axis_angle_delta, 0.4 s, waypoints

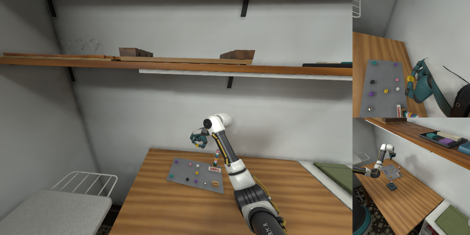R 556 -441 198, 0 -1 -100, 97 25 0, 7, tips 18 31 106, 19 62 108, 7 45 63, -10 43 56, -22 42 51. Base. Camera 106 -48 628, 80 -44 -40, -47 -88 3

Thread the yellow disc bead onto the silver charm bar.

position: -6.0 -2.5 0.5; rotation: 0.18 0.04 0.98 3.2; gripper: 0.0; thumb: 0.0 0.5 -0.2; index: 0.1 -0.6 -0.2; middle: 0.0 0.0 0.0; ring: 0.0 0.0 0.0; little: 0.0 0.0 0.0
base: 0.0 0.0 0.0
